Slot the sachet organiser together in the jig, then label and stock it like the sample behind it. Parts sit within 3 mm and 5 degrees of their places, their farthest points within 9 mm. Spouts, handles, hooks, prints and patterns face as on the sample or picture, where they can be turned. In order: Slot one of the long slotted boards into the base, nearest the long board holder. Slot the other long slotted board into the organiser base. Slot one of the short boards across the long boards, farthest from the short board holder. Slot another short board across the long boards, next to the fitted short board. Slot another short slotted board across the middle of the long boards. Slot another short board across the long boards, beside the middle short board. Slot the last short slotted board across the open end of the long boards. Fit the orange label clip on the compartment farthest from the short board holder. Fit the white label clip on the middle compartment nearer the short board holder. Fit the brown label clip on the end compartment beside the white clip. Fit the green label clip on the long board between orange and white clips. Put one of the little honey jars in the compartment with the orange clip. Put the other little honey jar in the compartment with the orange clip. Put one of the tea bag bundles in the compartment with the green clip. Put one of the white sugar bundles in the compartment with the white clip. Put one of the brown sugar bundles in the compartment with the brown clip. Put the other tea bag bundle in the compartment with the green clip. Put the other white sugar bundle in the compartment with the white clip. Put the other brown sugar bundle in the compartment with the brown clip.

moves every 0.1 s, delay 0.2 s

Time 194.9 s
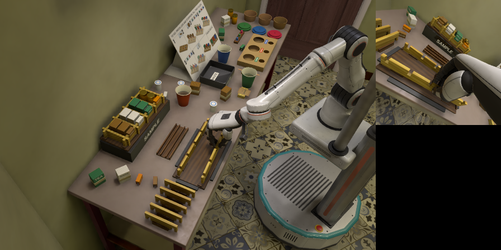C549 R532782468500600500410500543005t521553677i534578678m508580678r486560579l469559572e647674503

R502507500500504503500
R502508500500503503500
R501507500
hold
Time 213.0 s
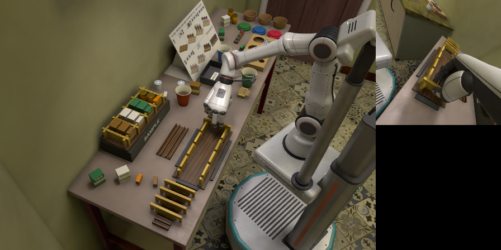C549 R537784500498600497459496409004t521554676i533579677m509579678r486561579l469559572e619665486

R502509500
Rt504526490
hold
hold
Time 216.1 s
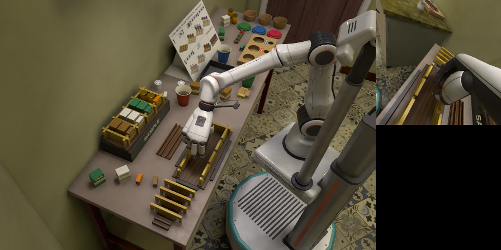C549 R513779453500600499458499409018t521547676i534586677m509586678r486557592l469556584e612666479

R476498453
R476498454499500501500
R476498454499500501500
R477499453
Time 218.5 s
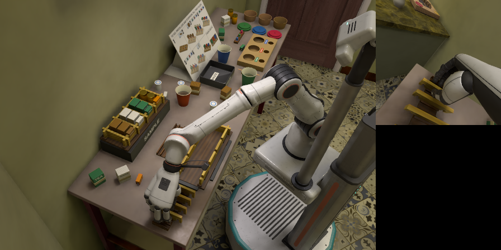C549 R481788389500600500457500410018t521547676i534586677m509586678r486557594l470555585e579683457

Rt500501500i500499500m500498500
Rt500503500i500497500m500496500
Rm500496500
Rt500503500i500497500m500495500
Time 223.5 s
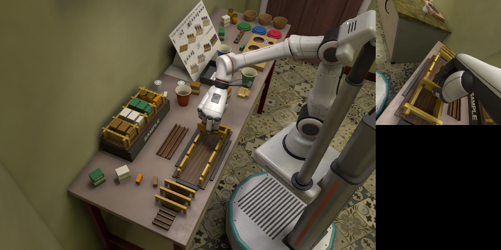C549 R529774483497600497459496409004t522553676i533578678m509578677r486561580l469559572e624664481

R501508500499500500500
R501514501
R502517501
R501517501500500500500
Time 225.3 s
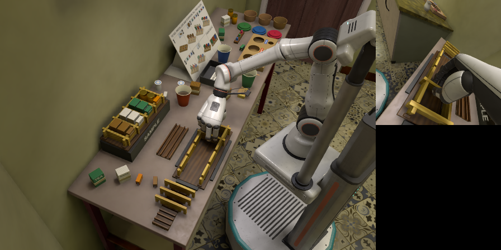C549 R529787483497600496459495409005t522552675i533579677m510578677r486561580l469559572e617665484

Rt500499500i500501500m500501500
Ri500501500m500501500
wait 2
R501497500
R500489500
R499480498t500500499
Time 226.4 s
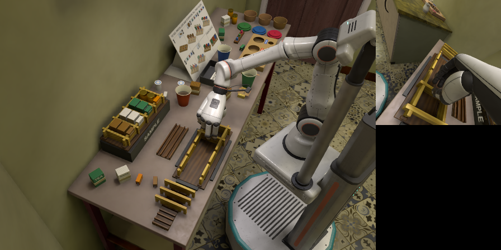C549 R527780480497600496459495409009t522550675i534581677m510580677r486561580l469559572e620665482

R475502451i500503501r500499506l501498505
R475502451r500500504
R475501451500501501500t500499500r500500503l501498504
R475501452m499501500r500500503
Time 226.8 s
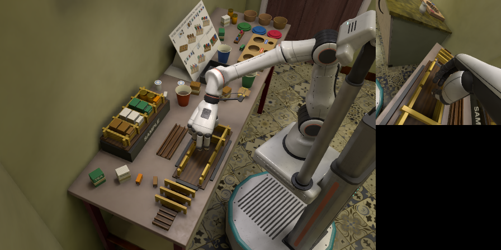C549 R517778462499600498459498409017t521547676i534586678m510586677r486557587l469556578e616665480

R476501452r500500503l501499503
R475501451499500501500r500500503l500500502
R475501452r500500503l500501502
R475502451500501501500
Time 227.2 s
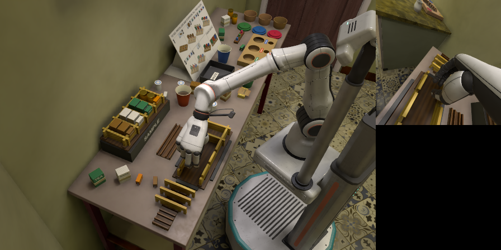C549 R506778440500600499458499409019t521546676i534586678m509587678r486557591l470554582e607667477

R476502452l500501501
R476501452
R477501456
R479501460499500501500
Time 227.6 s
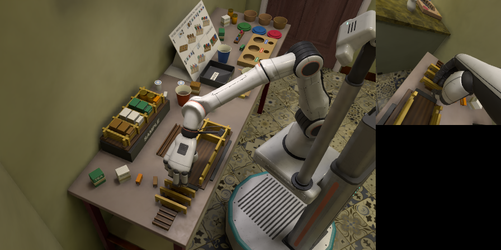C549 R495779419501600500458501409019t521546676i534586678m509587678r486557594l470555584e596671470

R484501469
R489501479
R494500490
hold
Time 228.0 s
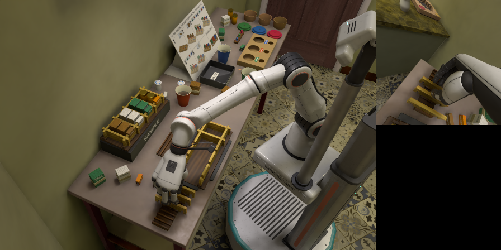C549 R487780402501600500458501409019t521546676i534586678m509587678r486557594l469555584e586677463

hold
hold
R501505500
R501511499
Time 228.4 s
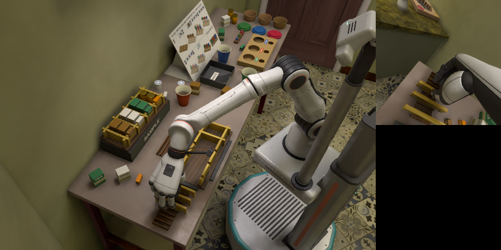C549 R485780399500600500458500409019t521546676i534586678m509587678r486557594l469555584e585678462

R501514499
R501513500
R501511501
R501509501
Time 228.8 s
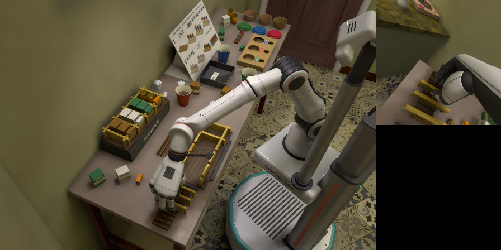C549 R485784398500600500458500409019t521546676i534586678m509587678r486557594l469555584e584679462

R501504501
hold
hold
Rt500502500i500497500m500498500
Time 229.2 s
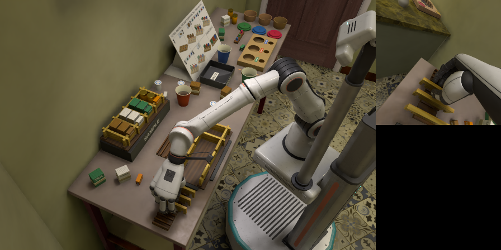C549 R485788398500600499458500409019t521546676i534586678m509587678r486557594l469555584e583680461

Rt500505500i500495500m500496500
Ri500495500
Rt500504500i500495500m500496500
Rt500504500i500495500m500496500
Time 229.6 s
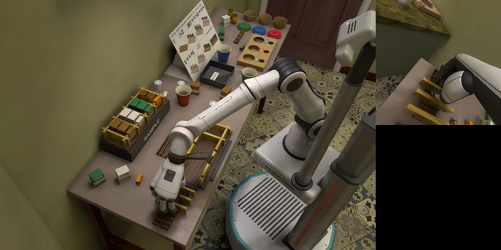C549 R485788398500600499458500409011t522550677i534582678m509583678r486557594l469555584e583680462

Rt500501500i500494500m500496500
Rt500499500i500500499m500496501
Rm500495500
Rt500502500i500499500m501500500
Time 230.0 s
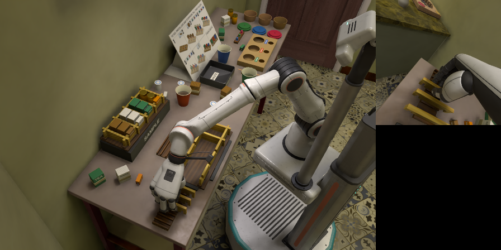C549 R485788398500600499458499409008t522550677i534578679m509580678r486557594l469555584e583680462

Rt501513496i499492498m500497497r500500498l501500499
Rt502524492i497487496m499492495r500500496l501501496
Rt503530488i496485494m499487493
R501498500t503529489r500500496l501501496
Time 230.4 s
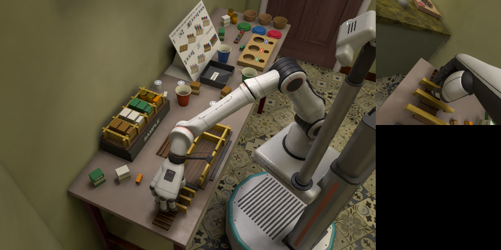C549 R485788398500600499458500409006t522551677i534578678m509579678r486557593l470555584e583680462

R501490501i497485494r499500496l501501497
R501480501t503527490r499500496l501501497
R501467501r500501496l500501497
R502460504r500501496l500500497
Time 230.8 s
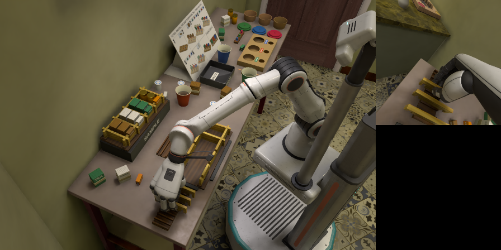C549 R485785398500600499458499409004t521553676i534577678m510578677r486557587l470557579e583679462

R508460515r500501496l500501497
R515468527
R520484537r500501497l500501497
R523497543
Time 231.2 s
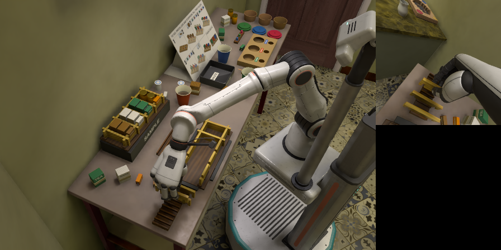C549 R488768405499600499458499409004t521552676i534577678m510578677r486558582l470558574e593673466

R525504546501500499500r499502498l500501498
R525504546
R525504546
R525504546
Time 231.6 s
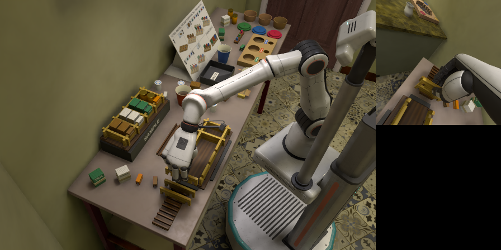C549 R497768421499600499457499410004t521552676i534577678m510578677r486560580l469559572e601669471

R525505546
R525505547
R524505545
R524504545
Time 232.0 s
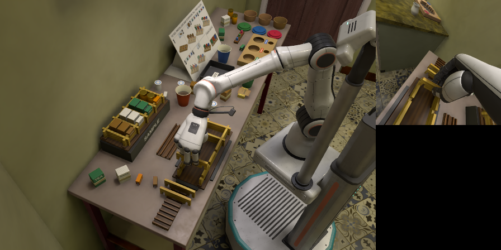C549 R507770441499600499457498410004t521552676i534577678m510578677r485560580l469560572e611666477

R523504542
R521504537
R515503528
R510502519
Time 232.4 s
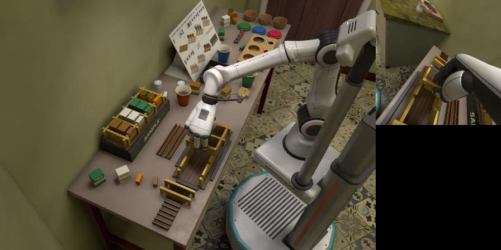C549 R517771459499600499457498410004t521552676i534577678m510578677r485560580l469560572e619665479

R506501510501500499500
hold
R501500500
hold
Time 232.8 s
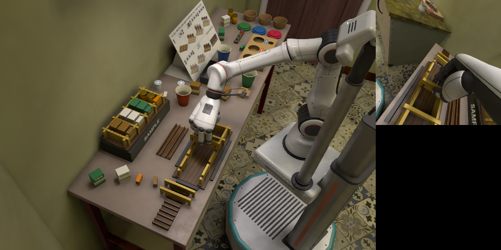C549 R520772466499600499457499410004t521552676i534577678m510578677r485560580l469560572e621664480

hold
hold
R502503502498502500500t504528490m498487494r500501499
R502506502497503500500
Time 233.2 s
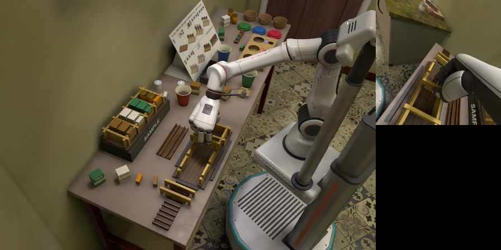C549 R520772466500600500457500410004t521552676i534577678m510578677r485560580l469560572e621664480

R502505502
hold
R501499500500500500500
hold
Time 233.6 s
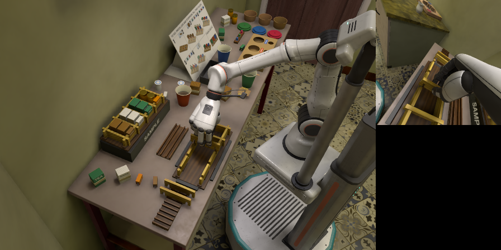C549 R521774466500600497455497411004t521553677i534577678m509578678r486561579l469560572e621664480

R501500501
hold
R502502501
R502508500
R501514500
R501517500
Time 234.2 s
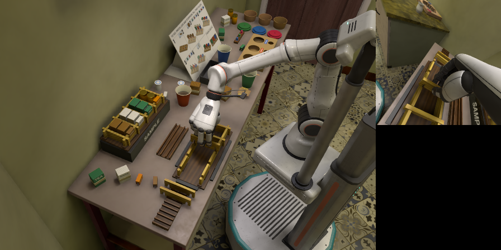C549 R521775466500600497455497411004t521553677i534577678m509578678r486561579l469560572e620664480

R501517501
R502517501
R502517500
R503517500
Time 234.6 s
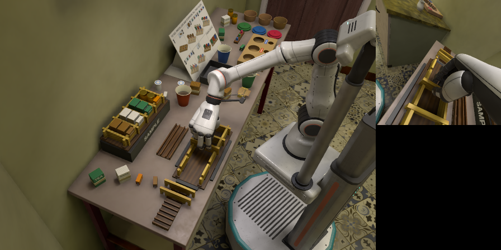C549 R521782466500600497455498411004t521553677i534577678m509578678r486561579l469560572e617665481

R502515500
R502510501
R502510501500500500500
hold
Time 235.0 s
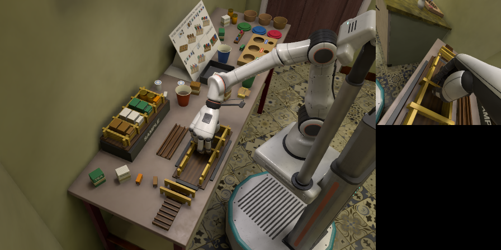C549 R521787466500600497455497411004t521553676i534577678m508578677r486561579l469560572e614665482

hold
R502505501
R501501501t502521492i497489496m500491496
R501500500t501507498i499496499m500497499
Rt500499500i500501500m499500500
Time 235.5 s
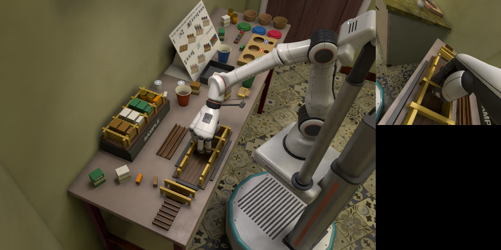C549 R521787466500600497454497411004t521553676i534577678m508578677r486561579l469560572e614665481

Rt500499500m499501500
Rt500499500i500502500m500502500
Rt500498500i500502500m500502500
Rt500497500i500504500m500504500
hold
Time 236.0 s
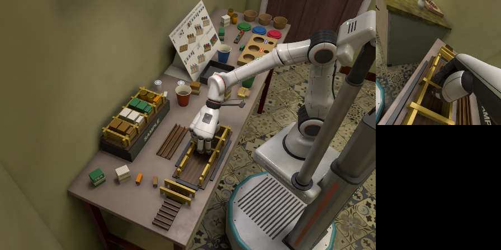C549 R521787466500600497455497411009t521550677i534580678m508580678r486561579l469560572e614665481

Rt500499500i500504500r500498503l500499502
Rm501501500r500497509l501497508
Rt501501500r500499507l501498505
Rr500499504l502496505
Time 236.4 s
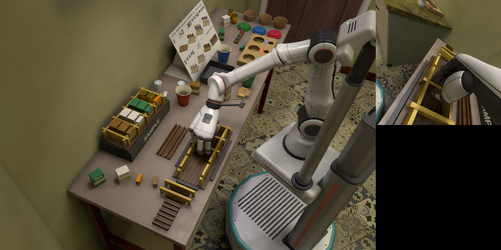C549 R521787466500600497455497411015t521547677i534583678m508584678r486560580l469559572e614665481

R501498501r500500503l501498504
R501490500l501498504
R499481498r500500503
R493477487r500500503l500500502
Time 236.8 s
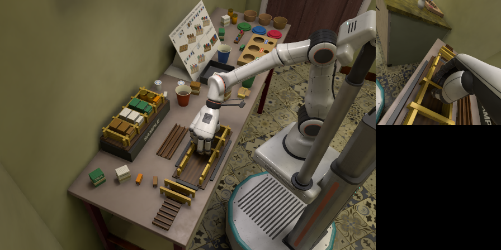C549 R521787466500600497455497411015t522548677i534585678m509584678r486558588l470555580e614665481

R487479475t500498500i500502500m500503500r500500503
R482488464501499500500r500500503l500501502
R478497457m500502500r500499502
R476502454
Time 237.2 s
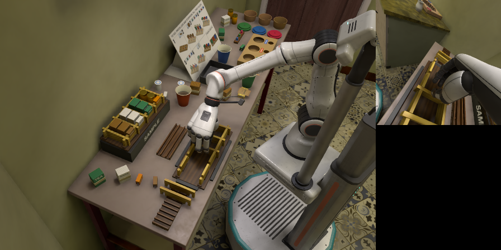C549 R518778461500600497455497411016t522548677i534585678m509585678r486558592l470555583e617665480

R476502455500499501500
R476502455
R476502454
R476502455
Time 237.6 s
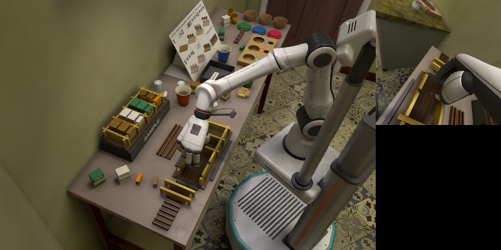C549 R506778439501600499456500410019t521546677i534587678m509587678r486557594l470555584e605667476

R476501455499500502500
R478502458500499502500
R480502463
R485501473
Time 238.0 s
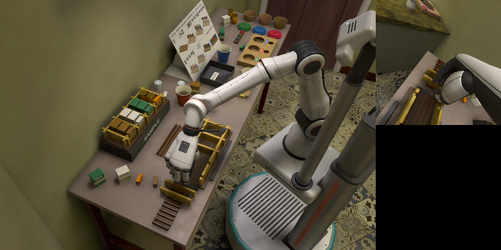C549 R497779421501600500457500410019t521546677i534587678m509587678r486557594l470555584e597671471

R490500482499500501500
R496500491
hold
hold
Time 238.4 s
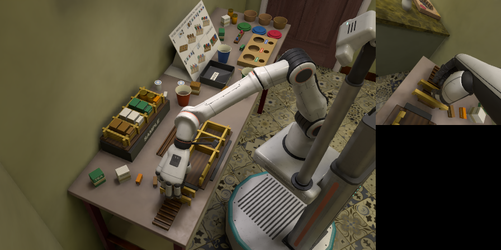C549 R490780408501600500458501409019t521546677i534587678m509587678r486557594l470555584e590675466

hold
R500505501
R501511500
R501515500
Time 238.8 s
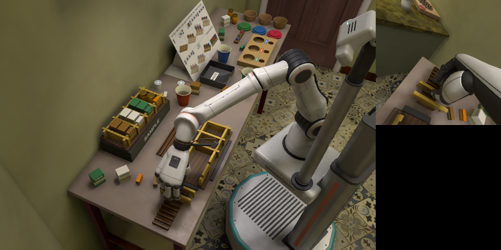C549 R489780408500600500457500410019t521546677i534587678m509587678r486557594l470555584e590675466

R501514500
R501511500
R501507501
R501503501
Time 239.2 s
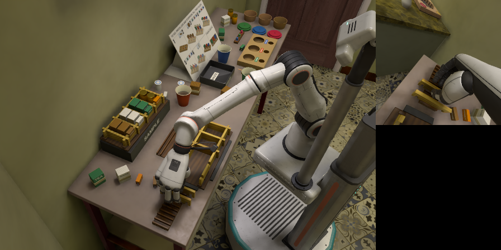C549 R489786408500600500457500410019t521546677i534587678m509587678r486557594l470555584e588676466

hold
hold
Rt500504500i500496500m500498500
Rt500506500i500494500m500495500
Ri500494500
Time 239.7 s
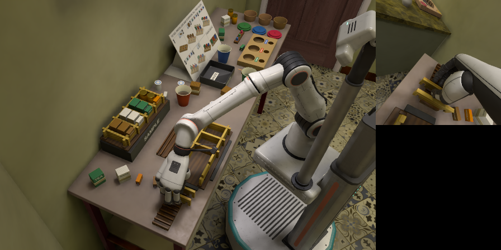C549 R489788408500600500457500410019t521546677i534587678m509587678r486557594l470555584e587676465

Rt500505500i500494500m500495500
Rt500505500i500494500m500495500
Rt500500499i500499499m500495500
Rt500506498i499495498m500498499
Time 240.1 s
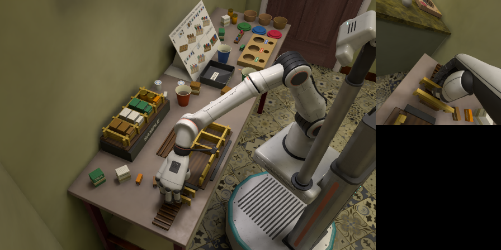C549 R489788408500600500457500410009t521551677i534581679m509582678r486557594l470555584e587676465

Rt501518494i498491497m499494497r500501497l501501498
Rt503528490i497487496m499491495r500500496l501501496
Rt503531488i496485494m499488493r500500496
R501498500r500500496l501501496
